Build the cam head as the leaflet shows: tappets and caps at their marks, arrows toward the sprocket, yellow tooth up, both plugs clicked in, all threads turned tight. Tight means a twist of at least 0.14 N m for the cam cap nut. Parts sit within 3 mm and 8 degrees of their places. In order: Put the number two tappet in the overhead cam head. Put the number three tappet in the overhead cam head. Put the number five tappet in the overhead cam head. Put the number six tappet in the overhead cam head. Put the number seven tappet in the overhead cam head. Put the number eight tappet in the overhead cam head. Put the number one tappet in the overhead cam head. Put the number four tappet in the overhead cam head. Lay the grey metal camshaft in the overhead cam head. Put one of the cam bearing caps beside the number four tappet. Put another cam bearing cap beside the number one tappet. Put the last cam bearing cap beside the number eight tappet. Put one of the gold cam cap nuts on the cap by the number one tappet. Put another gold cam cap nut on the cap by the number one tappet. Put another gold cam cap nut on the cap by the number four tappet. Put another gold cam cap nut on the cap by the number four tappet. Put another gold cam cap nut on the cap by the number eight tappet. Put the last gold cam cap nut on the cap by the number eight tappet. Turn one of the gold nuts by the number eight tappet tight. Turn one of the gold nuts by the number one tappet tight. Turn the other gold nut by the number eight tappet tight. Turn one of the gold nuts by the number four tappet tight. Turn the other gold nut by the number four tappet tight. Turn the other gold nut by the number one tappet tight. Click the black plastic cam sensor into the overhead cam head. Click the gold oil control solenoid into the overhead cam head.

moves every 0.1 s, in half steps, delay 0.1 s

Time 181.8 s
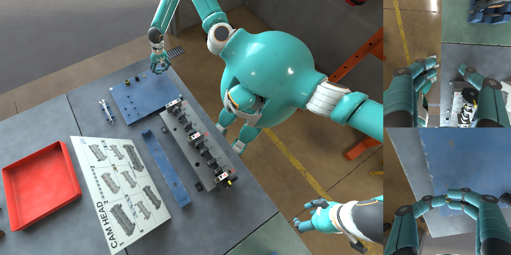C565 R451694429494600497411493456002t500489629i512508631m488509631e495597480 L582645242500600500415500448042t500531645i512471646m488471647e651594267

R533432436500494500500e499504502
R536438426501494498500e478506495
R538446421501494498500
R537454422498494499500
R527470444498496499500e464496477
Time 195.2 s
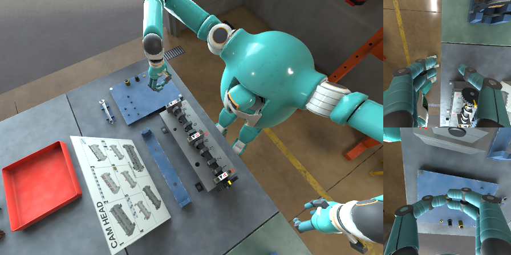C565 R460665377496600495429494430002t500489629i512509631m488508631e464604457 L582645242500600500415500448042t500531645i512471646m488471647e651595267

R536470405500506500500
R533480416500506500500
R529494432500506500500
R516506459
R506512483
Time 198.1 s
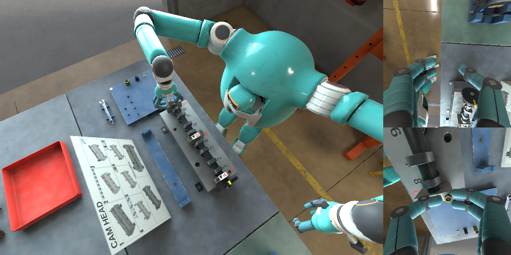C565 R469665353495600497407494464015t500483629i512516630m488516631e449615425 L582645242500600500415500448042t500531645i512471646m488471647e651594267

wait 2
R500498500m500499500
R500486500
R497474503500498500500
R487476518500486500500
R477486536500474500500
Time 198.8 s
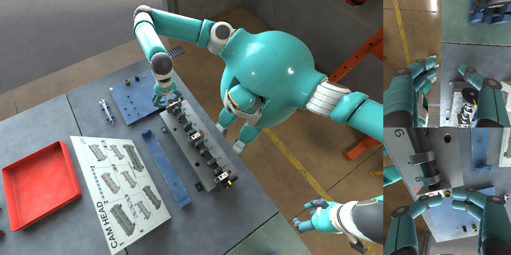C565 R469662354495600497408494461016t500483630i512516631m488515631e449614425 L582645242500600500415500448042t500531645i512471646m488471647e651594267

R464502561500460500500
R455514576500450500500
R451524585502446501500
R448528586502444501500
R449532584502442501500
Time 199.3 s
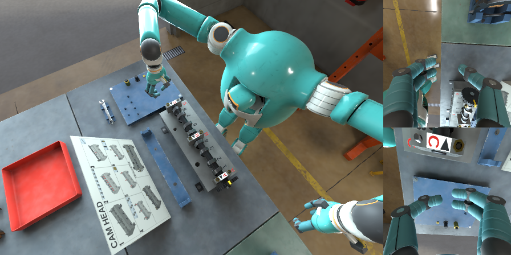C565 R457665373496600496432494427015t500483630i512516631m488515631e457609447 L582645242500600500415500448042t500531645i512471646m488471647e651594267

R450534583502442501500
R450536583502442501500
R449538584503442499500
R450540583503442499500e538480528
R448540582502440501500
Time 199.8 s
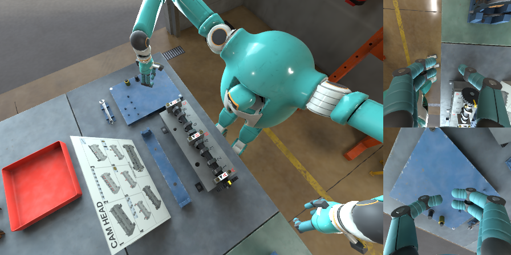C565 R443675396498600496480496402015t500483630i512516631m488515631e472599464 L582645242500600500415500448042t500531645i512471646m488471647e651594267

R449542580502440501500
R450544581502442501500
R454548578502442501500
R455548576504444502500
R460546563504450500500
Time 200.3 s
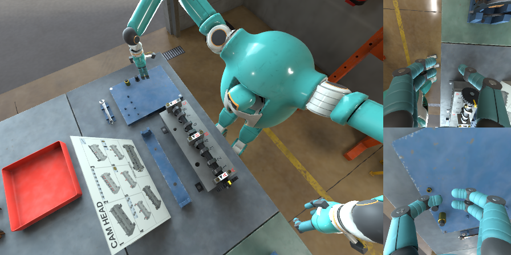C565 R429687418500600497534497406015t500483630i512516631m488515631e477597467 L582645242500600500415500448042t500531645i512471646m488471647e651594267

R470542548503460499500
R483530528502474501500
R495518511502486501500
R499508502
hold
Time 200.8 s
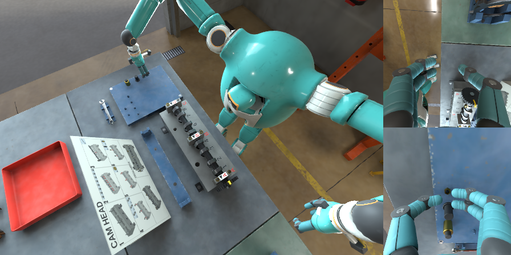C565 R424696427501600499558499418015t500483630i512516631m488515631e475599466 L582645242500600500415500448042t500531645i512471646m488471647e651594267

hold
R500512500495496498500
R499524502491492496500
R499526502493496497500
R500522500497498497500
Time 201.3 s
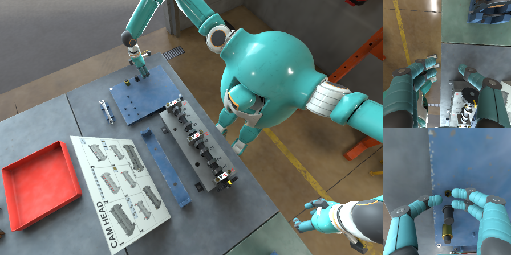C565 R424699427502600495560495421015t500483630i512516631m488515631e474600466 L582645242500600500415500448042t500531645i512471646m488471647e651594267

R500518500
R502516501500500500500
hold
hold
hold
Rt500503501i500495500m500496500
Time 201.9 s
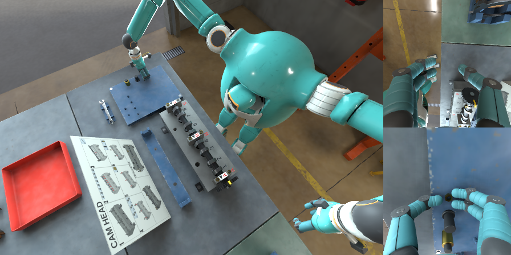C565 R423702427503600494561494421015t500484629i512516631m488515631e472602465 L582645242500600500415500448042t500531645i512471646m488471647e651594267

Rt500504501m500495500
Ri500495500m500495500
R501504498t500503501i500494500m500495500
Rt500503501i500495500m500495500
Rt500498501i500499500m500495500
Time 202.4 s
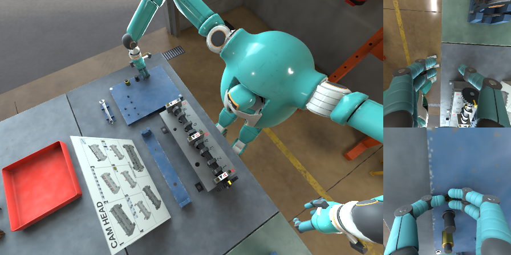C565 R423702427503600494561494421004t500488629i512509631m488509631e472602465 L582645242500600500415500448042t500531645i512471646m488471647e651594267

Rt500499500i500499499m500499499
Rt500502498i500497498m500498498
Rt500505497i500495497m500497497
hold
Rt500505498i500495498m500496498
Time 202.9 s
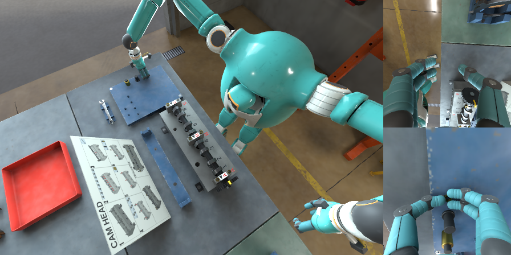C565 R424703427503600494561494421002t500488628i512508630m488508630e472602465 L582645242500600500415500448042t500531645i512471646m488471647e651594267

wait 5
R500502500
R500492500
R503482499500502500500
R509468491500510500500
R519458478500520500500t500506497i500494496m500495497
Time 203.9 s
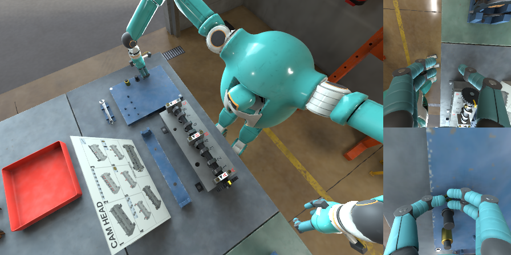C565 R424700426503600494559493420002t500489628i512508631m488508631e473601466 L582645242500600500415500448042t500531645i512471646m488471647e651594267

R535448457500532500500
R550444442500542500500
R559444432500546500500
R561446429501548498500e512494508
R562450427499548497500
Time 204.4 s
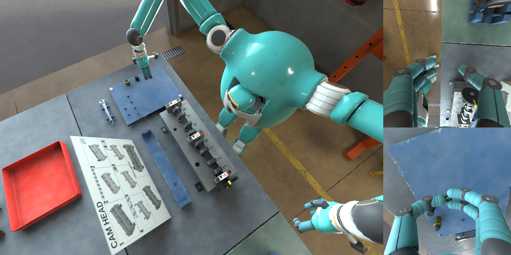C565 R436685412501600494528494404002t500489628i512508631m488508631e479595468 L582645242500600500415500448042t500531645i512471646m488471647e651594267

R562454425498548499500
R564456426501550498500
R564456426501550498500
R563456423499548497500
R563458423499548497500
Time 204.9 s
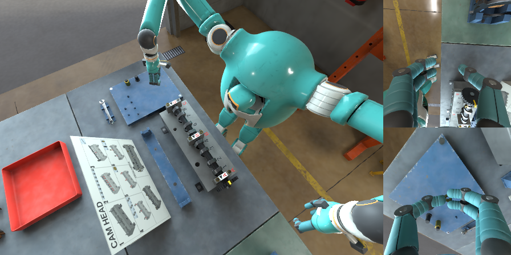C565 R454672392498600494483493402002t500489628i512508631m488508631e476597466 L582645242500600500415500448042t500531645i512471646m488471647e651594267

R566462422500548500500
R566464422500548500500
R565466420499550497500e425546405
R564470421501548498500e429538389
R557480431500542500500
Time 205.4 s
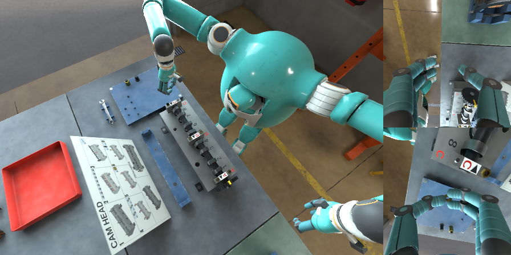C565 R472662370496600494441493419002t500489628i512508631m488508631e458608449 L582645242500600500415500448042t500531645i512471646m488471647e651594267

R547492444500534500500
R527506468501522498500
R512514488499510497500
R503510497498504499500
hold
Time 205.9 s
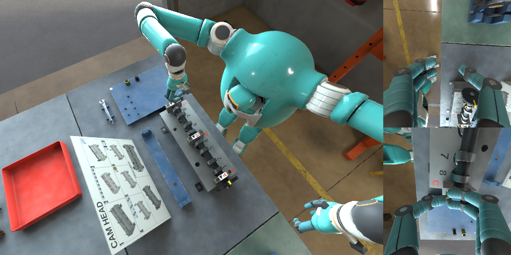C565 R481662360496600496425494434002t500489628i512508631m488508631e450613429 L582645242500600500415500448042t500531645i512471646m488471647e651594267

hold
R500508500
R498514499
R498514499500508500500
R500510500500520500500
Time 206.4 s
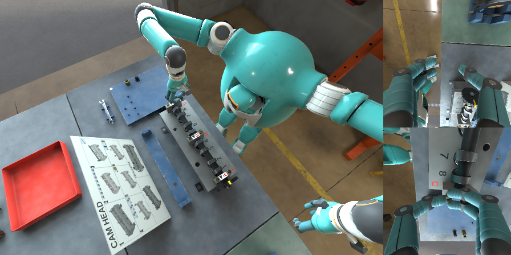C565 R481664360496600496424494435002t500489628i512508631m488508631e450614429 L582645242500600500415500448042t500531645i512471646m488471647e651594267

R501508498500542500500
R501506498500556500500
R501504498500538500500
R500504500500514500500
Rt500505498
